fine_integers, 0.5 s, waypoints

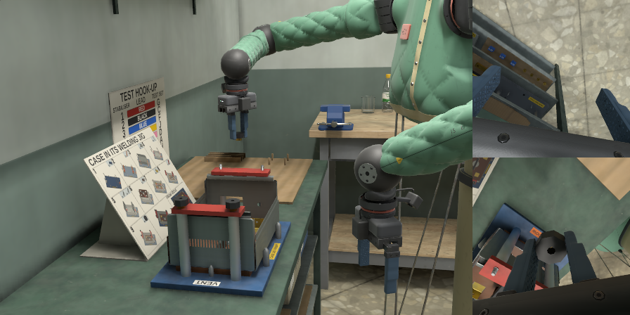R 597 -211 254, 0 0 -100, -89 -46 0, 31. L 454 456 102, 0 0 -100, 0 100 0, 110. Base. Camera 871 1358 583, -16 -96 -24, -98 18 -4
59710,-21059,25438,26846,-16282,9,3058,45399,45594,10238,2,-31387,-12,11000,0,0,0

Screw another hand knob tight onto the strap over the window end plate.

66423,-10920,28418,28700,-12854,20,57,45394,45621,10215,4,-31394,-22,11000,2,2,4
